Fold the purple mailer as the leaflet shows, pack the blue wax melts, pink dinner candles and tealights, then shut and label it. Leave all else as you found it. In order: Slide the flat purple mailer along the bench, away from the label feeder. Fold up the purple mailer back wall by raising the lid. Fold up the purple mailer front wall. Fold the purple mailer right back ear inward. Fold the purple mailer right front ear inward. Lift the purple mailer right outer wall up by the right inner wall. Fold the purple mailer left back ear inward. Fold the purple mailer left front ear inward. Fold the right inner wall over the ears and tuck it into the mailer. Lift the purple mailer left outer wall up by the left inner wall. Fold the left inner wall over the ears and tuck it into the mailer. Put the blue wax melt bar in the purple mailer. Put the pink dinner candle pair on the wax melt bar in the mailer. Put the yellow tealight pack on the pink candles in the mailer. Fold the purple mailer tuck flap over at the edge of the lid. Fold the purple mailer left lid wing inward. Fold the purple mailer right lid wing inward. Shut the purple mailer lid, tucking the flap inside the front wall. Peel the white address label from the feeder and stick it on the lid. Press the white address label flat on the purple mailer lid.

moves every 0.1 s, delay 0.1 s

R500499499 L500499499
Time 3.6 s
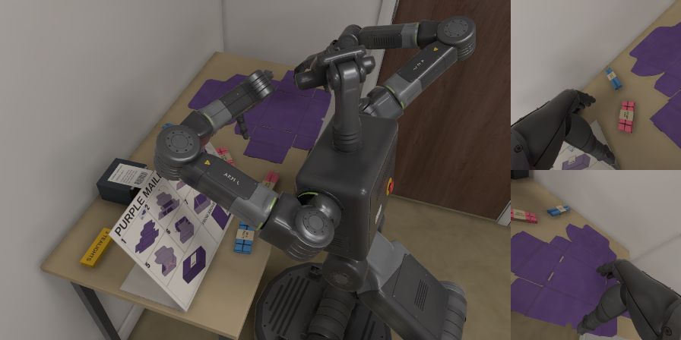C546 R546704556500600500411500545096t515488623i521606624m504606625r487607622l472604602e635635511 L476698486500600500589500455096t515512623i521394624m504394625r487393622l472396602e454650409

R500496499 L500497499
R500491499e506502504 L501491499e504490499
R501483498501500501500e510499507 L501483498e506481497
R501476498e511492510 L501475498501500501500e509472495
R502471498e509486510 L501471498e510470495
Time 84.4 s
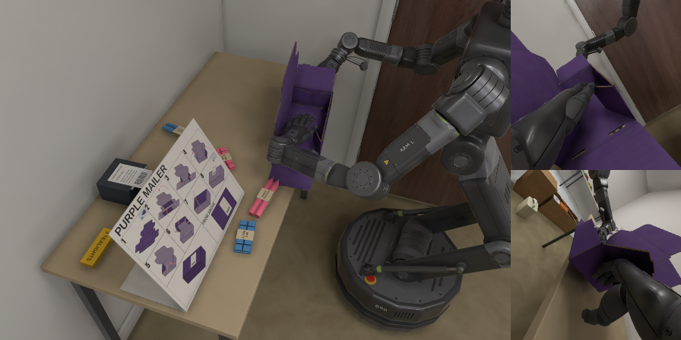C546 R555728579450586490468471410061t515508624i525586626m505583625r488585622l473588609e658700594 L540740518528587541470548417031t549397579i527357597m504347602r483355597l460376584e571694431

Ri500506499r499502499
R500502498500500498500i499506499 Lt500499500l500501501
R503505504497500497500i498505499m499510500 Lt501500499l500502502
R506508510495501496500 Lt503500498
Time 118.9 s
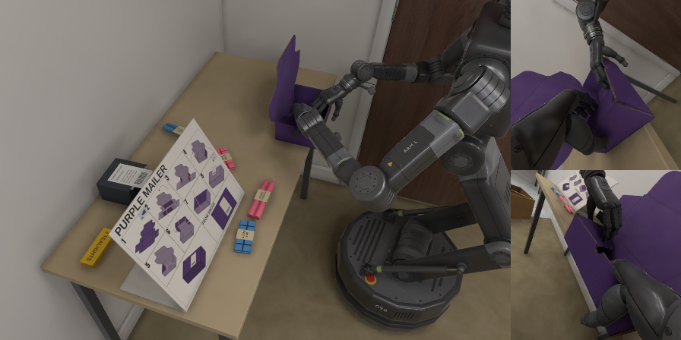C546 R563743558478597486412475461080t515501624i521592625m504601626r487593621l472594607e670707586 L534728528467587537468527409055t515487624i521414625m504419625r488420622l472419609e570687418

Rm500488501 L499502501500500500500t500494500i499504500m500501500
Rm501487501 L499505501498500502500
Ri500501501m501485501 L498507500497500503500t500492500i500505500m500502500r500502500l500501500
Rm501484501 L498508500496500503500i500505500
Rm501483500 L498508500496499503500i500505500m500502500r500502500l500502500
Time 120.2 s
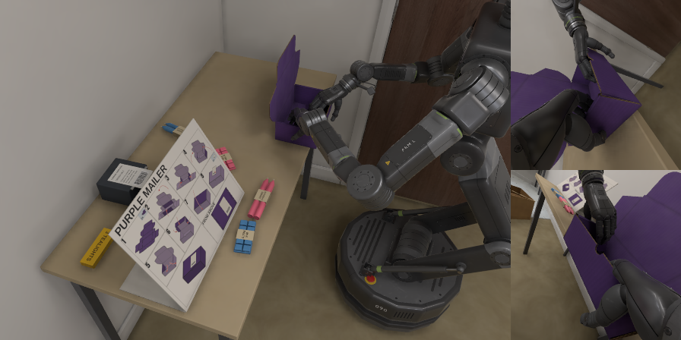C546 R562743557478597486412474460077t515501624i520592625m504595624r487593621l472594607e669707586 L533734526459588524467511406036t515475624i521422625m504426625r488427622l472424609e569688420

Ri501500500 L499509498497500501500t501492498i500507499m500505499r500503500l501504500
Rm500480501 L499509498497500501500t501492498i500506499m500505499r500503500
Rm500479501 L499510498t501492499i500505500m500504500l500502500
L499509498498500500500t501492499i500505500m500504500r500502500l500502500
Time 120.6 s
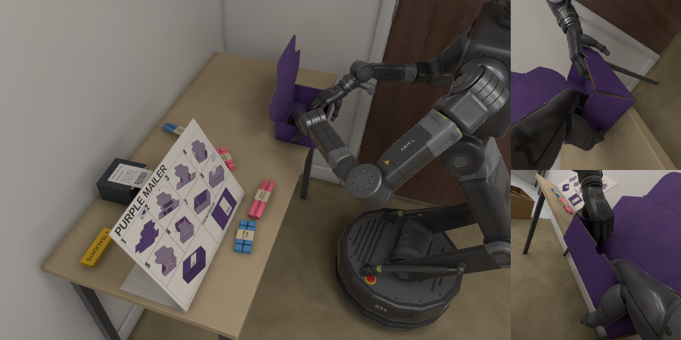C546 R562743557478596486412474460077t515501624i521592625m504594624r487593621l472594607e669707586 L532736524457588521467506406025t516469622i521428625m504430624r488430622l473428609e569688421

Rm501479500 Lt501492498i500506499m500505499r500502500l500502500
Lt501490498i500508499m500507499r500503500l500503500
Rm501478500 Lt501489497i500509498
Lt502488496i500510498m500508498r500504499
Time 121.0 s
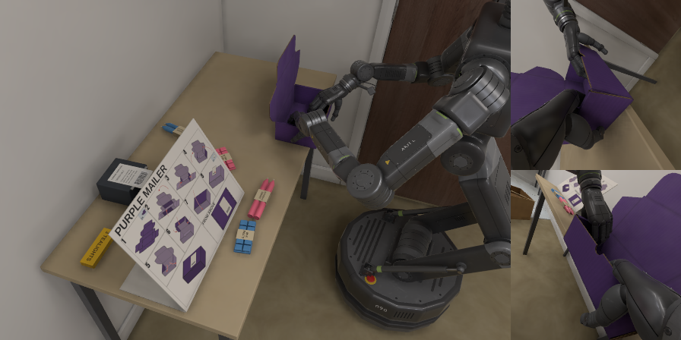C546 R562743557477596486412474460077t515501624i521592625m504594625r487593621l472594607e669707586 L532737524457588521467506406024t515468623i521429625m504431625r488433622l472432609e569688421

Rm501477500 Lt502486496r500504499
L499506498t502485495
Rm501477499 L498505497t502484495i500510498m501507498
L498504497t502482494i500511498m501508498r500503499l500501500
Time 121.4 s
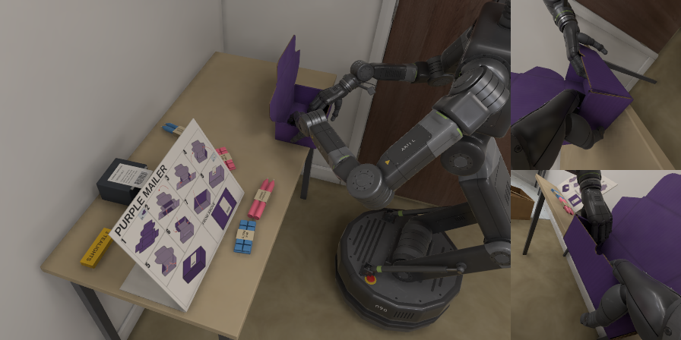C546 R562742557477596486412473460077t515501624i521592625m504594626r487593621l472594607e669707586 L532737524457588521467506406022t515468623i521430625m504432624r487434622l472432609e569688421

L497503497
L497503496t502481494i500512497m500509498r500504499
Rm501476498 L497502497t502481493i499513497m500510497
L497500497t502480493i499514497
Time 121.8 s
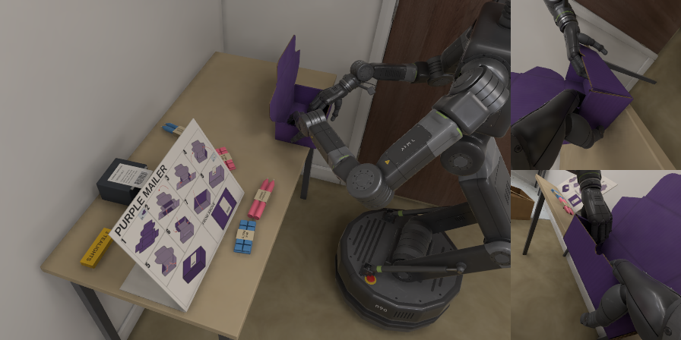C546 R562743557477596486412473460077t515501624i521592625m504594625r487593621l472594607e669707586 L532737524458588521467506406021t515466623i521430625m504431625r487434622l472433609e569688420

L497499497t502480492i499515496m501511496r501505498
L497498497t503479492
L497496498t502478491i500516495m501512496r501506498
L498496498t502476490i500518495m501513496r500505498l500502500
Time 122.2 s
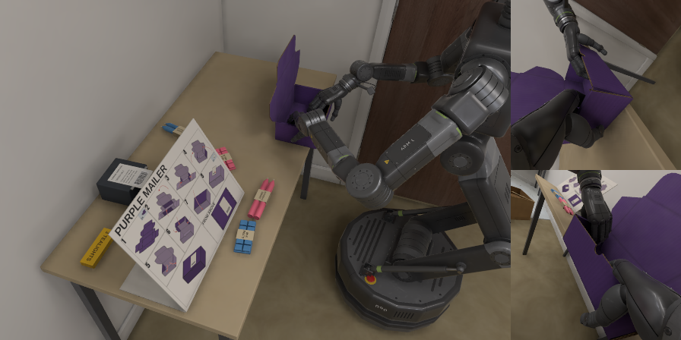C546 R562743557477596486412473460076t515501624i521592625m505593625r487593621l472594607e669707586 L532736523458589520466505406017t516464622i520432625m504433624r488435621l472433609e569687420

hold
Lt502476490m500511497r500504499l500503500
Li499512496m500510497l500503500
Rm500478499 Lt501478490m500509497r500503499l500503500
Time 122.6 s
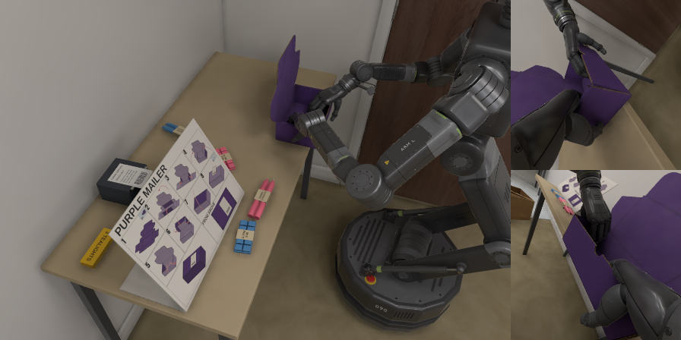C546 R562743557477596486412474460075t515501624i521592625m504591625r487593621l472594607e669707586 L531737522458589519467505406004t517459622i521440623m504440623r488438620l472436609e569687420

Lt501478490i500510497m500510497r500503499l501503500
Lt500482492i500508498m500507498
L499497503t499488495i500504499m500505498r500502500
L499498503t498492497i500502500m500504499r500501500l500501500
L500499503t497495498i500500501
Rm501479500 L500500503501499501500t497497499i500499501
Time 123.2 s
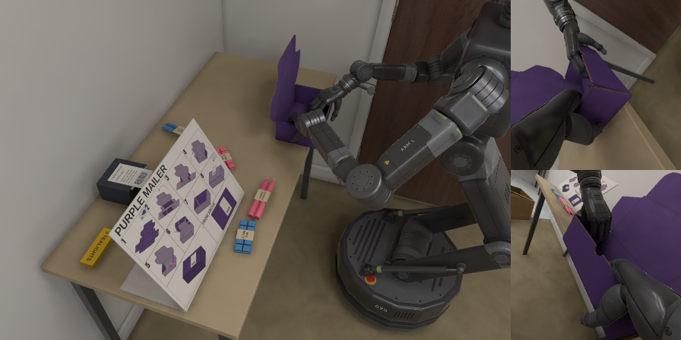C546 R562742557477596486412474460076t515501624i521592625m504592625r487593621l472594607e669707586 L531736523458589520467505406006t517460622i521440624m504440624r487439620l472439609e569687420

L499501503t497498499i500498500m500503498
L499502503i500501500m500504499r500499501l500502500
Lt498497499m500503499
Li500501500m500502500
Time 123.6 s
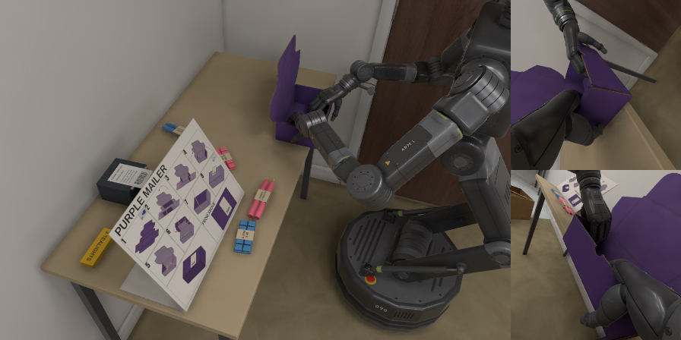C546 R562742557477596486412474460076t515501624i521592625m504592625r487593621l472594607e669707586 L531737523457588520468506406007t515463623i521439624m504441624r487439621l472440609e569688420

hold
hold
Rm500479499 Li500499500
Lt500492498i500502499m500503499r500501500
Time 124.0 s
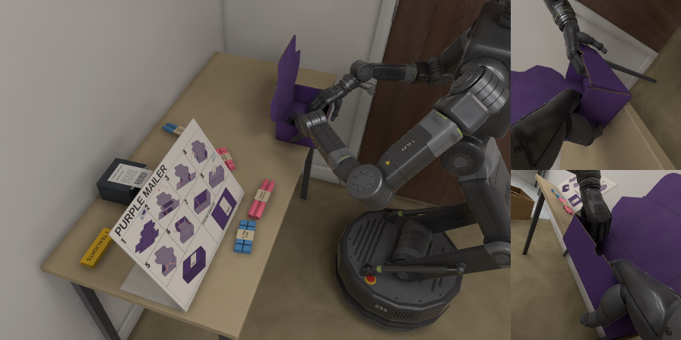C546 R562742557477596486412474460076t515501624i521592625m504592625r487593621l472594607e669707586 L531737523457588520468506406007t515463623i521440624m504441624r487438621l472440609e569688420

Lt501481493i500508497m500506497r500502499l500502500
L500500502t503471487i499513495m500509496r500504499
Rm501480499 L500499502
L500498503l501503499
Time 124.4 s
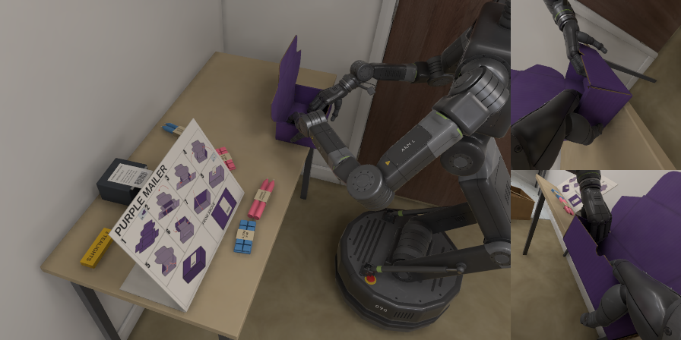C546 R562742557477596486412474460076t515501624i521592625m503592625r487593621l472594607e669707586 L531737523457588520467505406004t515461623i520442623m504442624r487440621l472440610e569688420

L500497503i500511496m501509496r501503499
L500496503
L500494503l500503499
Rm501481500 L500493503
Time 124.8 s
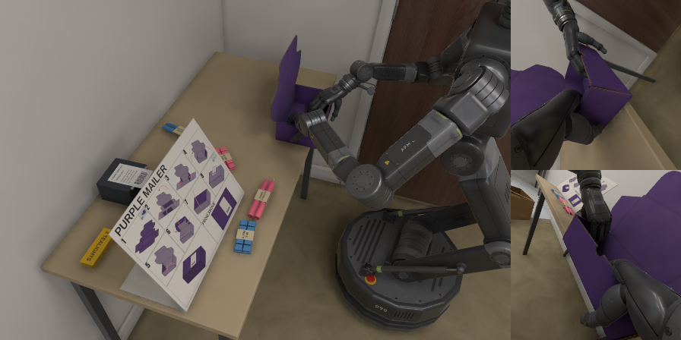C546 R562742557477596486412474460075t515501624i521592625m504591625r487593621l472594607e669707586 L531736523457588519467505406004t515461623i521442624m504442624r488441621l473441609e569688420

L500492502
L500491502
hold
Rm500482500
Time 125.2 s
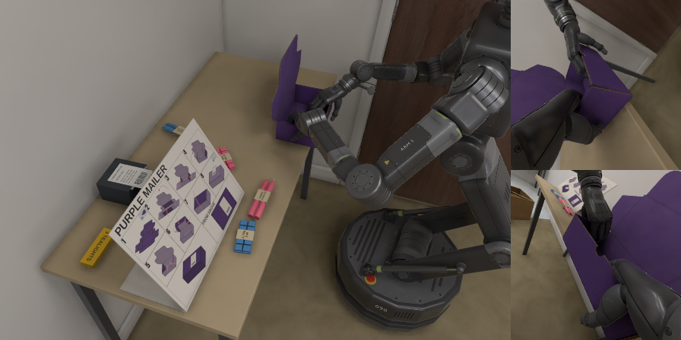C546 R562742557477596486412473460075t515501624i521592625m504591625r487593621l472594607e669707586 L531735523457588519467505406004t516461623i521442624m504442624r488441621l472441609e569687420

L499495502
hold
hold
Rm501483501 L500498502502499503500t501480491i499507497m500507497r500502499
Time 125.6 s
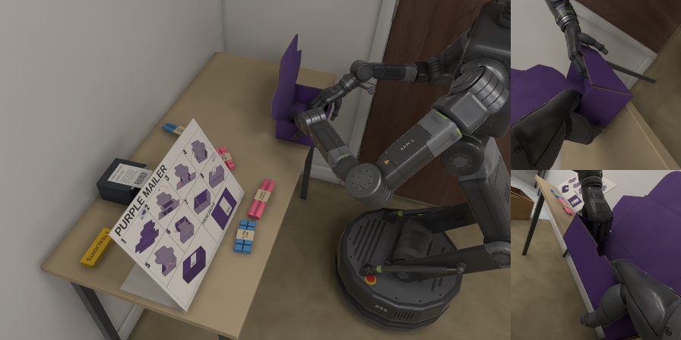C546 R562742557477596486412473460075t515501624i521592625m504591625r487593621l472594607e670707586 L531735523457588520467505406004t516461623i521442624m504442624r488441621l472440609e568687420

L499499502503499506500t501485494i499504498m500505497r500501500l500503499
L499501502503499507500t500489496i500503499m500504498
L499502501503499507500t499491497i500501500l500502500
L499505501503499506500t498492497i501500500m500503499
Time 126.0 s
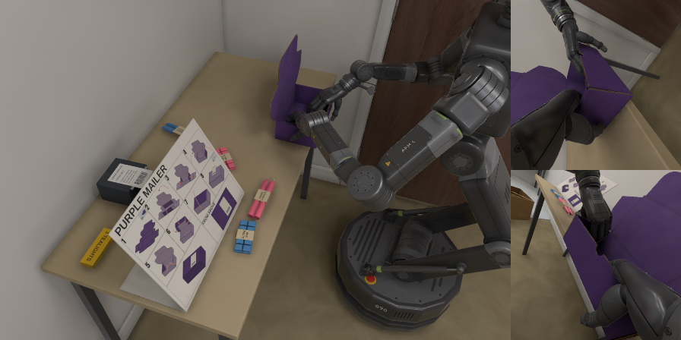C546 R562742557477596486412473460076t515501624i521592625m504592626r487593621l472594607e670707586 L530736524450584522467505406006t517463624i521442624m504442624r488441621l473441609e570689419

L500508501502500505500t497493497i500499500m500502499
Rm501482500 L499511501501500503500t497494498r499500500
L499514501500500502500
L500513500m500501500
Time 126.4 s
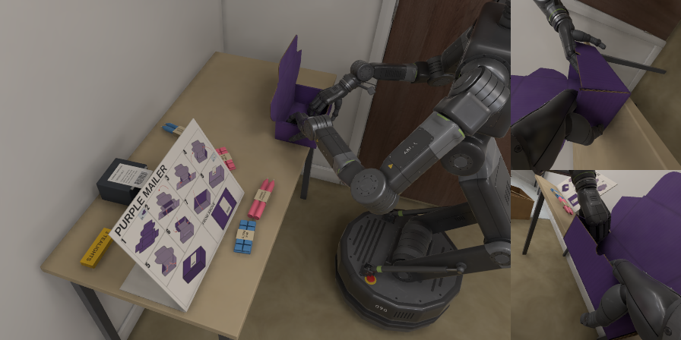C546 R562742557477596486412474461076t515501624i521592625m504593626r487593621l472594607e669707586 L530737524446580524467506406007t514464624i521441624m504442624r487441621l472441610e572690419

Lt501494498
Ll501501499
Rm501482499 Li500499500
hold
R505512501
R503500501501502493500 L501506500498500498500t502494499l499500500
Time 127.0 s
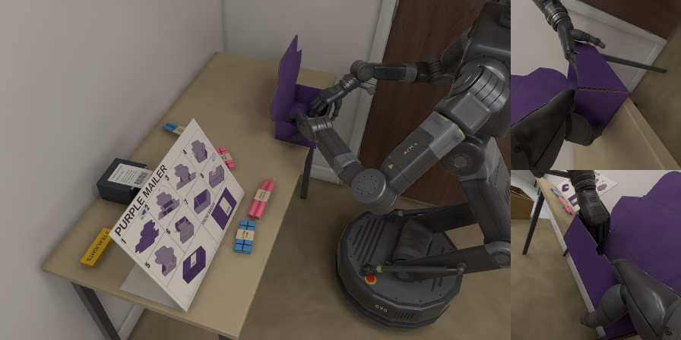C546 R562742557478596486412474460076t515501624i521592625m504593625r487593621l472594607e669707586 L530737524446580524467507406008t514464623i521440624m504442624r487441621l472441609e572690419

R500487500501504494500 L501503500498501497500
R497475500500505495500m501483499 L501500500498501496500
R491469502500504497500m500498500 L498498501498501496500m500501500l501501500
R482477505m500512501 L488498504
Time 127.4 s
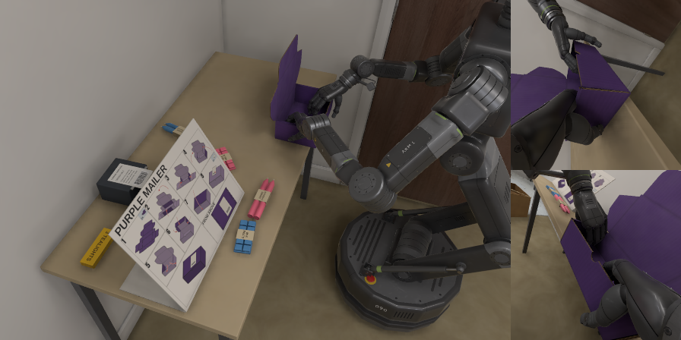C546 R561736558482598487409479465068t515501624i521592625m505576625r487593621l472594607e667706586 L530737525449583523466506406007t515463624i521440624m504441625r487440621l472440609e571689419

R473490509m499515501 L477499508499499499500
R468498511m499512500 L470500510m500502499l500501500
R467500512500499500500 L468500510l499501500
R467499512 L468500510500499500500t501496499
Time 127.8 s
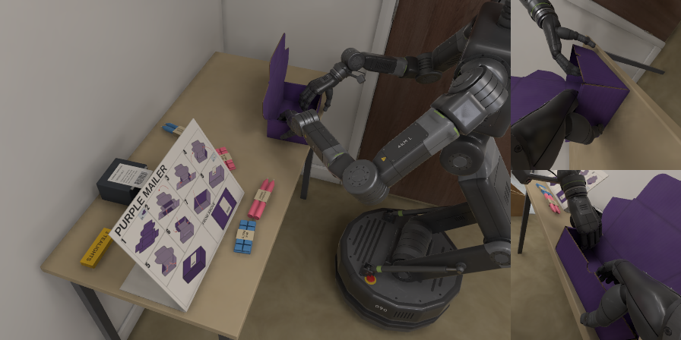C546 R550733561483598488408480465075t515501624i521592625m504591625r487593621l472594607e656703587 L520737528450584522467505406007t515462624i521440624m504441625r487440621l472441609e566687426

R471499510500499501500m500501500 L473499509
R483498506 L484499506t501495498l500502500
hold
R501499501
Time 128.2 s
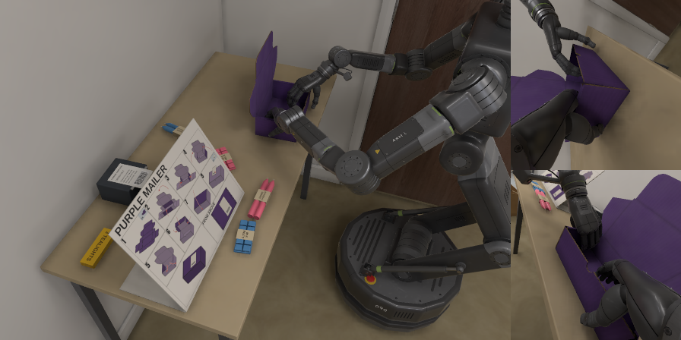C546 R542733564483598488409479464076t515501624i521592625m504592625r487593621l472594607e648701586 L512737530450584522468505405007t515462624i521440624m504441625r487440621l472442609e564686431

Lm500502499
Lt501495499
hold
R501499500
R502498500 L502499499
L503499499
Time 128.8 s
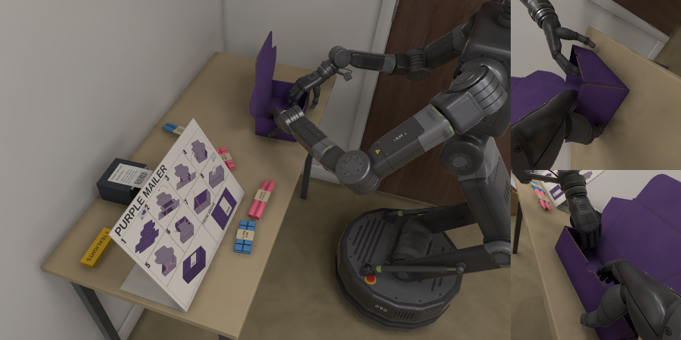C546 R542733564482598488409479464076t515501624i521592625m504592625r487593621l472594607e649701586 L512737530450584522468505405007t515463624i521440624m504441625r487440621l472442610e564686431

hold
hold
hold
R505476499 L501498500t500496499
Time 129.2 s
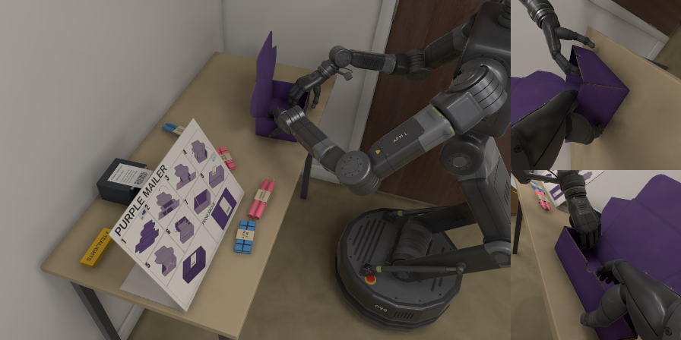C546 R543733564482598488409479464076t515501624i521592625m504592625r487593621l472594607e649701586 L513737530450584521468505405007t515463624i521440624m504441625r487440621l472442610e564686431

R508453499 L501496500t500498500m500501500l500501500
R509435499 L501495500t500501500m500499500l500499500
R508439498 L501492500t500501500i500498500r500498500l500498500
R505458498 L501483499t500502500i500497500m500498500r500497500l500497500
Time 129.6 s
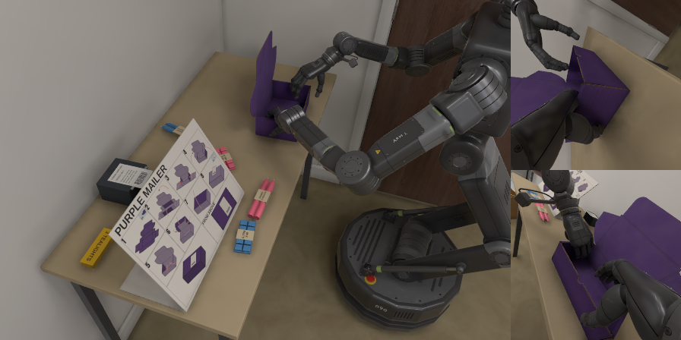C546 R545714564482598488409479465076t515501624i521592625m504592625r487593621l472594607e647697591 L513736530450584522468505405009t515464624i521440624m504440625r487440621l472441610e564686430

R503481499 L501471499t500502500i500497500m500497500r500496500l500497500
L502460498t500506500i500494501m500494500r500494500l500494500
L502454498t500513500i500488501m500489500r500490500l500489500
L502451498t500518500i500482501m500486500r500486500l500482500
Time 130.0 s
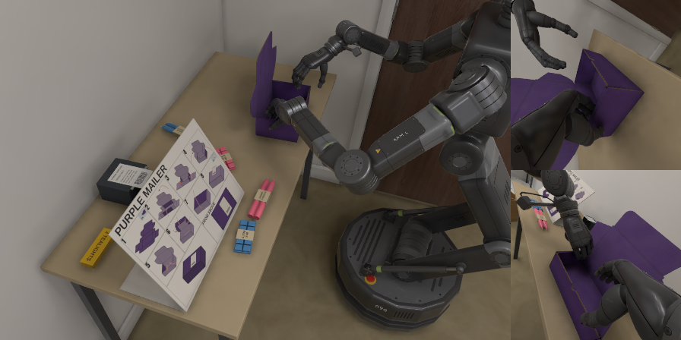C546 R546709563482598488409479464076t515501624i521592625m504592625r487593621l472594607e646696592 L513723529450584522468505405022t515470624i521433625m504434625r487433621l472434610e561682428

L501454494500498500500t500520500i500480501m500482501r500485500l500482500
L497470474502489496500t500519500i500480501m500483501r500483500l500481499
L492487452504478492500t500517500i500483500m500483500r501484500l500484497
L488499436505471490500i500491500r501488500
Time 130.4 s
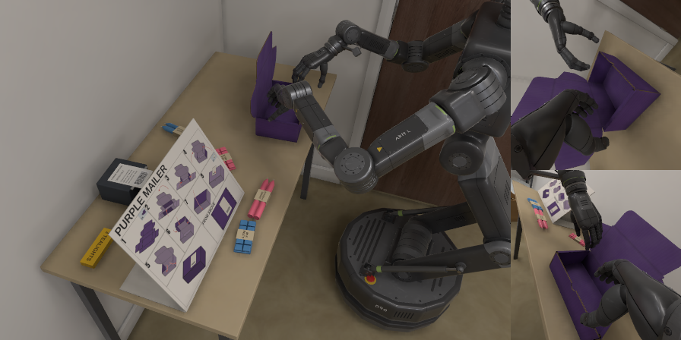C546 R546709564482598488409479464076t515501624i521592625m504592625r487593621l472594607e646696592 L512711521451585517481508402068t515493625i521407626m504413626r487413622l472409609e561677420

L486499433506469490500i500498500
L482499435505469490500i500502500
L479499437505470490500t500501500i500503500
L477498439505471490500
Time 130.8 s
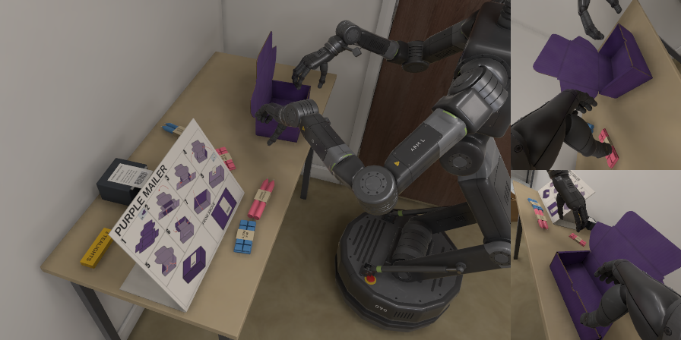C546 R546709563482598488409479464076t515501624i521592625m504592625r487593621l472594607e646696592 L505711496458591505522516404078t515499624i521406626m504407625r488406621l473408608e569674403

L478498438505471490500
L484499435505470490500
L491499434505470490500
L495498433505470490500
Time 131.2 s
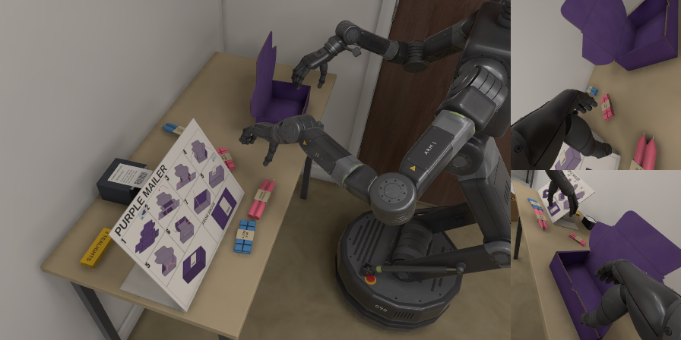C546 R545709563482598488409479464076t515501624i521592625m504592625r487593621l472594607e646696592 L499711471470595498558517420078t515500625i521407626m504407625r488406621l473408608e575667392

L496498433505469489500e515464472
L493499433505469489500
L491501433505469489500
L489509437505471490500
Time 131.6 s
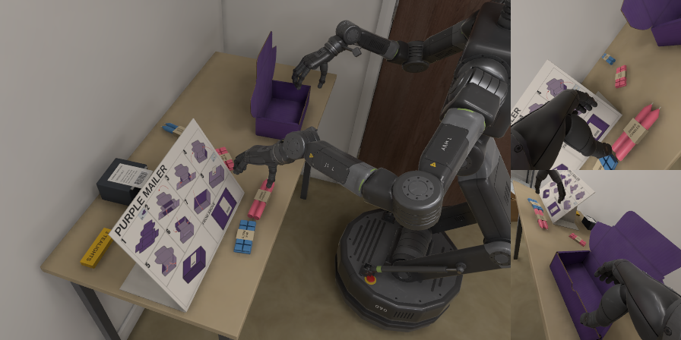C546 R546709563482598488409479464076t515501624i521592625m504592625r487593621l472594607e646696592 L497711445485599496586511451078t515500625i521407626m504407625r488406621l473408608e581653382

L489520441504473491500
L489533446504475491500
L490538452503478492500
L494528469502486495500
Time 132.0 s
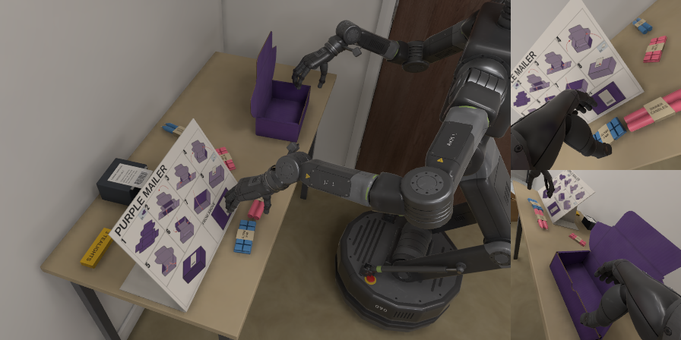C546 R546709563482598488409479464076t515501624i521592625m504592625r487593621l472594607e646696592 L493722424498600499598502482078t515500625i521407626m504407625r488406621l473408608e582652381

hold
L500500498
hold
L501499501
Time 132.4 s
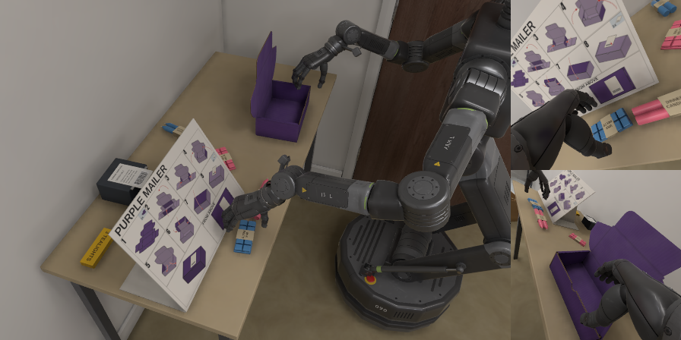C546 R546709563482598488409479464076t515501624i521592625m504592625r487593621l472594607e646696592 L492725421500600500599500488078t515500625i521407626m504407625r488406621l473408608e582654381

L500508499500498500500t500496500i500504500m500505500r500505500l500506501
L498525496500496500500l500506501
L498536495500496500500t500496500m500505500r500505500l500505501
L499536497t500496500i500504500m500505500r500505500l499500499
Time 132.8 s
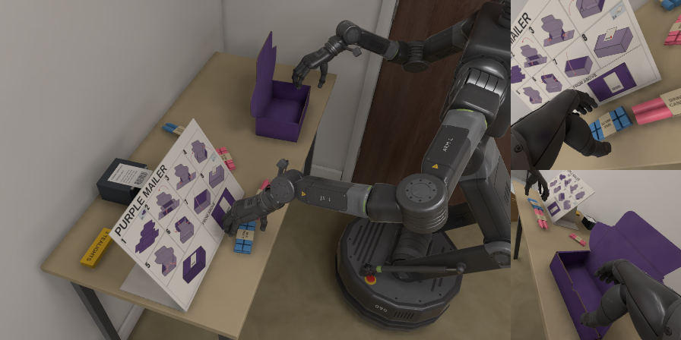C546 R546709563482598488409479464076t515501624i521592625m504592625r487593621l472594607e646696592 L491733419500600500600500491070t515496624i521411626m504412625r488411621l474416611e582660383

L500525499t500496500m500505500r500505500l499498499
L501512501t500496500i500504500m500505500r500505500l499497498
R501499501 Lt500496500i500504500m500505500r500505500l499496498
Lt500496500i500504500m500505500r500505500l499496498
